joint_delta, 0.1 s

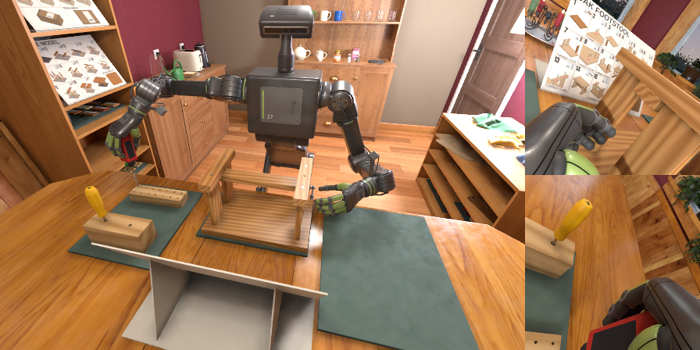R joints 124 93 -112 121 57 -82 50, 410 -480 974, 0 -17 -99, 91 -42 8, 35, tips 4 20 123, 22 68 125, 5 72 126, -12 76 122, -27 67 109. L joints -11 23 20 116 98 -67 12, 374 191 879, -5 -96 -28, -99 8 -11, 75, tips 15 -2 124, 21 -92 125, 4 -91 125, -13 -92 122, -28 -94 108. Torso joints 348. Base. Camera 1055 164 1397, -81 -20 -56, -24 97 0

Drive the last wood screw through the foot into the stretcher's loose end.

R509494519494519478487485t505531491i499487496m500492498r500496500l500500500 L500500500500501500500501t500500499m500500501r500500500l500500500
